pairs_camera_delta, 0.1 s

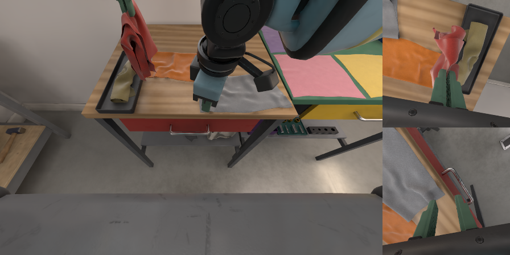R 44 -67 337, 0 35 94, -36 87 -33, 30. L -149 -279 310, -1 50 86, -100 0 -1, 3. Base. Head 0 60. Camera 1124, 0 -50 -87

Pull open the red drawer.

R: position x=-18 y=+29 z=+12 rotation rx=+3.0 ry=-2.7 rz=-7.7 | L: position x=+0 y=+0 z=+0 rotation rx=+0.0 ry=+0.0 rz=-0.1 grip=-3 | base forward=+0 left=+0 turn_left=+0.0 | head pan=+0.0 tilt=-0.1
